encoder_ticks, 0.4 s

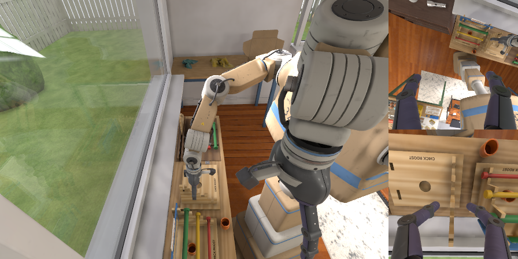R joints 86 -4 -124 57 -58 13 84, 450 -106 1015, 2 1 -100, 32 95 1, 53, tips 0 -35 146, 0 34 147. L joints 155 4 -146 74 -80 73 -139, 389 242 1462, 0 0 -100, 0 -100 0, 126, tips 0 75 146, 0 -74 147. Torso joints 734. Base. Camera 562 361 1800, -19 -72 -67, -95 30 -4
3027,2003,642,2694,1386,2196,3009,53,0,-35,146,0,34,147,3814,2095,384,2890,1141,2878,464,126,0,75,146,0,-74,147,734,0,0,2048

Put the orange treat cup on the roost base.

3076,2003,667,2809,1368,2152,2990,54,0,-36,146,0,35,147,3814,2095,384,2890,1141,2878,464,126,0,75,146,0,-74,147,734,0,0,2048
